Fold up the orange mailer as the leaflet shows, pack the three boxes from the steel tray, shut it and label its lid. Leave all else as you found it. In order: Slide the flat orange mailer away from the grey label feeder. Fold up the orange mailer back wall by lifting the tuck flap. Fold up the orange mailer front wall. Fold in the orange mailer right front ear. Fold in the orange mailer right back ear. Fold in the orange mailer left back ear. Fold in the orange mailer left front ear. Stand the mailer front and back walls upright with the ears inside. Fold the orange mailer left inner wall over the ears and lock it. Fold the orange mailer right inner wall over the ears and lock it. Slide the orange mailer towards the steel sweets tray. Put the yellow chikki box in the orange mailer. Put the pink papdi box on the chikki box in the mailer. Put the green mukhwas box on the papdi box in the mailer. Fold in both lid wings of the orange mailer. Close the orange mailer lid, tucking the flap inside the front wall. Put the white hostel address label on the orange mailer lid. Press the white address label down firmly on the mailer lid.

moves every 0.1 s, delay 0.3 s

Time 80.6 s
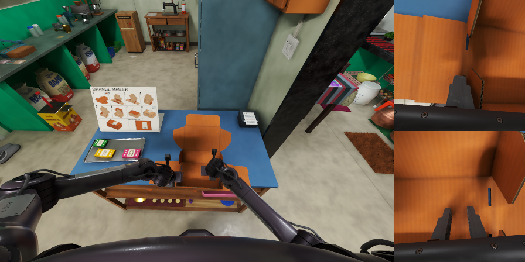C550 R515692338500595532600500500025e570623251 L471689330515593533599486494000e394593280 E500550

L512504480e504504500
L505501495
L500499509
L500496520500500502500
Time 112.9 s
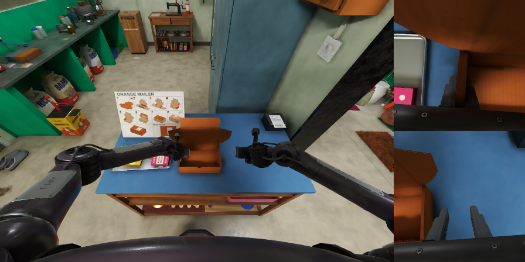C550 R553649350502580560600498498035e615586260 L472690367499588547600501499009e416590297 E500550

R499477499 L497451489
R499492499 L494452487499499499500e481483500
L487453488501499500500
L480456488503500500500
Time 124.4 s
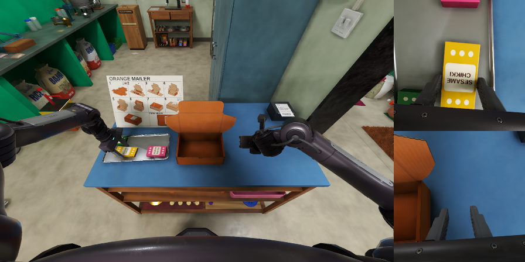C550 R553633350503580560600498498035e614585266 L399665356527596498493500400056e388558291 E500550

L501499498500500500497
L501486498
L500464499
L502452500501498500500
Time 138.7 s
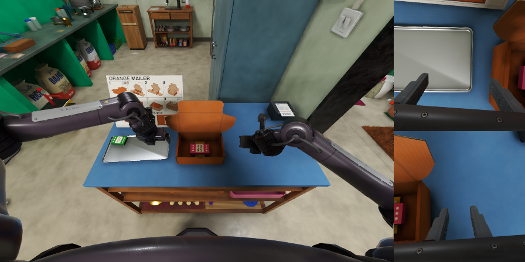C550 R553632350502580560600498498035e614585266 L446642356500595531600500499101e388554292 E500550

L453502517501497501500
L453501519501498501500
L453501519501498500500
L453501518501497500500e500499500
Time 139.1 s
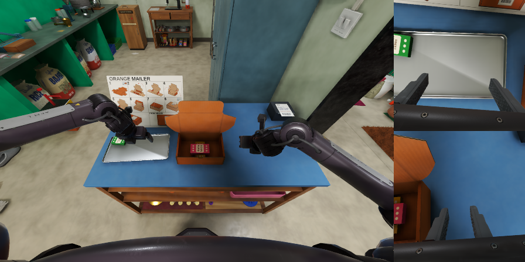C550 R553633350503580560600498498035e614585266 L424643359500595531600500501101e380553282 E500550

L453502518502498500500e501498502
L454501518502498500500
L456501516501498501500
L474500510
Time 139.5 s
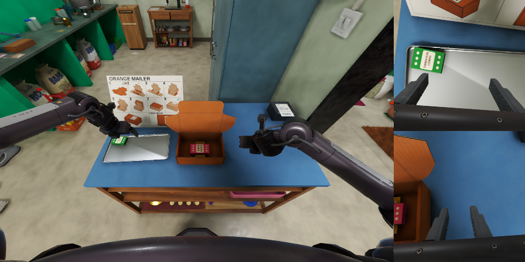C550 R553633350503580560600498498035e614585266 L403644367498595532600500505101e378553280 E500550

L492499503501499500500
L501498499
hold
hold
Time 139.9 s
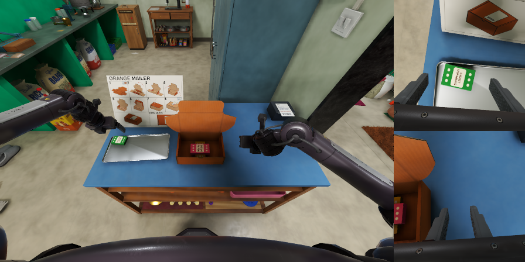C550 R553632350503580560600498498035e614585266 L386645374497594533600500507101e379553281 E500550

hold
L502500499
hold
L502499499
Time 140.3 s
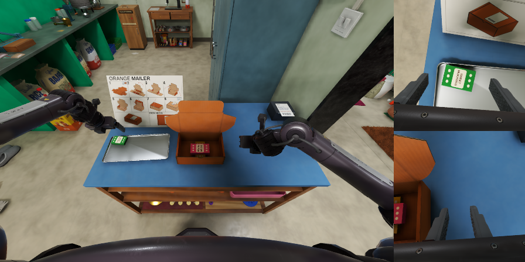C550 R553632350503580560600498498035e614585266 L386645374497594534600500508101e379553281 E500550

hold
hold
hold
L501513498500506500500
L501527497500511500500
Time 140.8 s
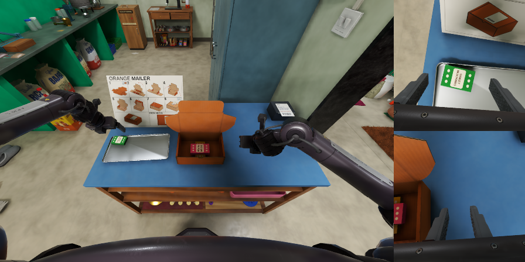C550 R553632350503580560600498498035e614585266 L386645375497594534600500508101e379554281 E500550

L500531497500510500500
L500526499500507500500
L500522498
L501518498500501500497
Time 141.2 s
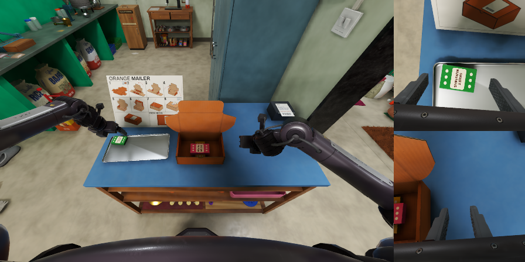C550 R553632350503580560600498498035e614585266 L386653374501594534600500497101e380556282 E500550

L501512499
L501506499
hold
hold
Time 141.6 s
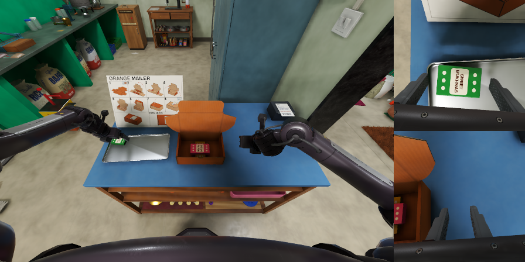C550 R553632350503580560600498498035e614585266 L386662374503594533600500493101e382561284 E500550

L501499499501500501497
hold
L500499499500500500497
hold
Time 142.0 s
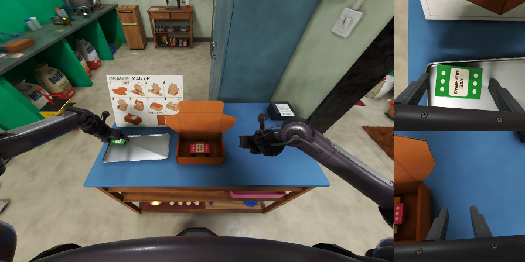C550 R553632350503580560600498498035e614585266 L386664374502594533600500493095e383562284 E500550

L501499499500500500497
hold
L501499498500500500497
hold
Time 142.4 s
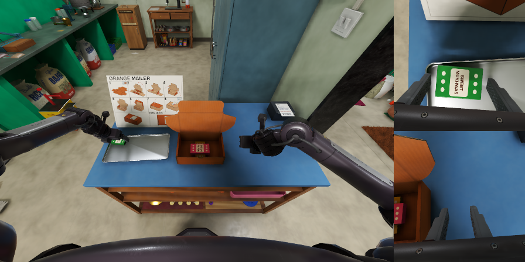C550 R553632350503580560600498498035e614585266 L386664374502594534600500493089e383562284 E500550

L500499499500500500497
hold
L501499499500500500497
hold
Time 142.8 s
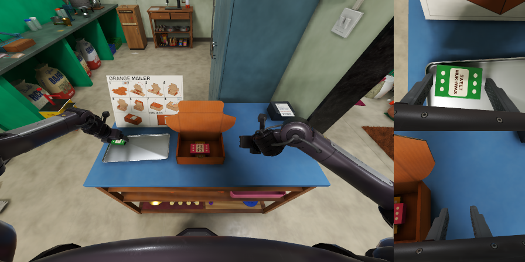C550 R553632350503580560600498498035e614585266 L386664374502594534600500493083e383562284 E500550

L500498499500500500497
L500498499
L501499499500500500497
hold
